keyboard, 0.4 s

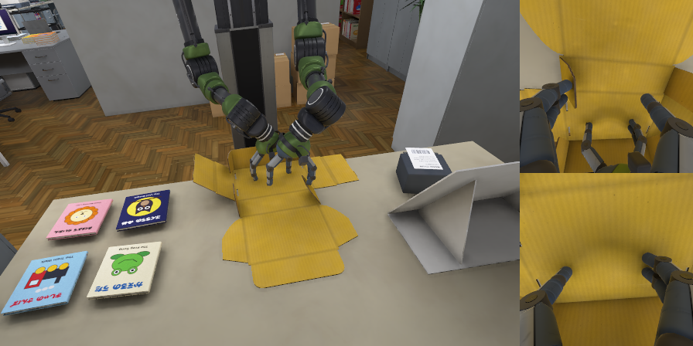R -7 577 757, 0 100 -1, -99 -1 -15, 100, tips 0 -59 146, 12 58 147, -12 59 147. L 45 513 633, -11 99 -2, -98 -11 -15, 102, tips 0 59 146, 12 -56 147, -12 -64 148. Base. Camera 595, -5 61 79, 100 8 0

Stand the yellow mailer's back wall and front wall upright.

R> x15 thumb 0 15 1 index 0 -11 1 middle 0 -7 0 L> d41 r16 w9 i8 q12 j6 z24 thumb 0 6 0 index 0 -7 -1 middle 0 3 1
